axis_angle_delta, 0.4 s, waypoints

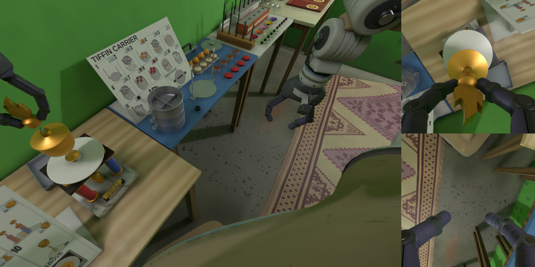R 270 -403 221, 6 7 -100, 79 61 9, 45, tips 0 -31 146, 0 31 147. L 455 150 351, 0 0 -100, -5 100 0, 20, tips 0 18 146, 0 -19 146. Base. Camera 85 -37 623, 52 -28 -81, -48 -88 0

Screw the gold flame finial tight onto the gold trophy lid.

right position: 0.0 0.0 0.0; gripper: 4.5; thumb: 0.0 0.0 0.0; index: 0.0 0.0 0.0
left position: 0.0 0.0 -1.4; rotation: -0.18 0.98 -0.01 0.7; gripper: 0.5; thumb: 0.0 -1.0 -0.4; index: 0.0 1.5 -0.5
base: 0.0 0.0 0.0
